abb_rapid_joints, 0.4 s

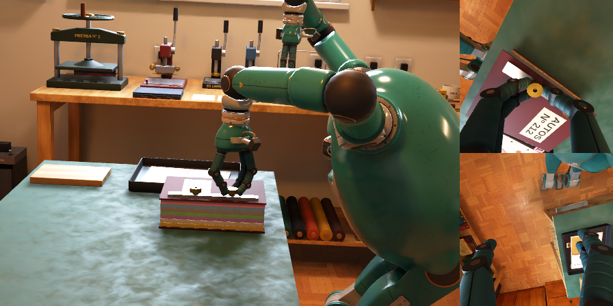R joints 136 89 -54 125 136 -112 -10, 308 -226 280, 0 0 -100, 0 100 0, 126, tips 0 -75 146, 12 74 147, -12 74 147. L joints 97 118 -60 134 110 -84 -93, 349 363 98, 1 0 -100, 71 71 1, 15, tips 0 16 145, 12 -16 146, -12 -15 146. Torso joints 367. Base. Camera 79 1731 538, 19 -95 -25, -98 -21 5
T_ROB_R: MoveAbsJ [136.0,88.8,-54.0,125.1,136.4,-111.8,-9.9], vmax, fine, tool0;
T_ROB_R: g_MoveTo 126.1;
T_ROB_R: Set_thumb [0.0,-74.9,145.6];
T_ROB_R: Set_index [11.5,73.6,146.7];
T_ROB_R: Set_middle [-11.5,73.6,146.7];
T_ROB_L: MoveAbsJ [96.7,118.1,-60.4,133.5,110.3,-83.7,-93.1], vmax, fine, tool0;
T_ROB_L: g_MoveTo 14.8;
T_ROB_L: Set_thumb [0.0,16.3,144.9];
T_ROB_L: Set_index [11.5,-15.7,146.0];
T_ROB_L: Set_middle [-11.5,-15.5,146.2];
Set_torso [367.3];
Set_base [0.0,0.0,0.0];

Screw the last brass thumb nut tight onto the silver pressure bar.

T_ROB_R: MoveAbsJ [136.1,88.8,-54.0,125.0,136.4,-111.8,-9.9], vmax, fine, tool0;
T_ROB_L: MoveAbsJ [100.9,117.4,-64.0,133.3,110.1,-84.6,-143.4], vmax, fine, tool0;
T_ROB_L: g_MoveTo 0.0;
T_ROB_L: Set_thumb [0.0,6.3,140.9];
T_ROB_L: Set_index [11.5,-9.8,144.0];
T_ROB_L: Set_middle [-11.5,-8.5,143.2];
Set_base [0.0,0.1,0.0];
